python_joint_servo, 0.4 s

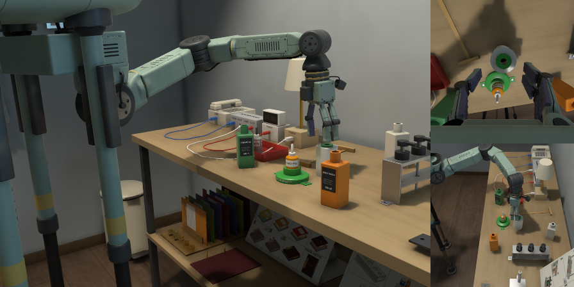R joints -2 106 88 89 75 88 -55, 632 -393 869, 2 -6 -100, -52 -85 4, 80. Torso joints 576. Camera -488 -892 1166, 77 59 -25, 60 -80 -5
arm.servo_j([-0.042, 1.844, 1.541, 1.550, 1.316, 1.541, -0.968])
arm.gripper.move(0.080)
torso.move(0.576)

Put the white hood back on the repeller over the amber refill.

arm.servo_j([0.050, 1.848, 1.580, 1.403, 1.297, 1.605, -0.969])
